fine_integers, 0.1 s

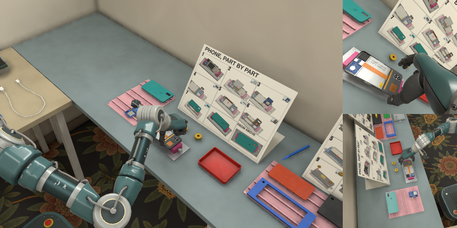R 558 -347 888, 2 0 -100, 100 -9 2, 84, tips 15 -3 124, 24 96 126, 6 96 125, -10 41 66, -22 39 60. Base. Camera -52 -857 1798, 54 46 -71, 65 -76 0
55758,-34698,88785,23047,21087,242,8370,1474,-266,12437,2391,9570,12556,614,9637,12531,-963,4060,6555,-2168,3879,5963,0,0,0

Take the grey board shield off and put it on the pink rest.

55606,-34974,88283,23061,21097,223,8377,1480,-262,12440,2396,9574,12553,613,9664,12529,-967,4061,6501,-2151,3873,5963,-2,0,0
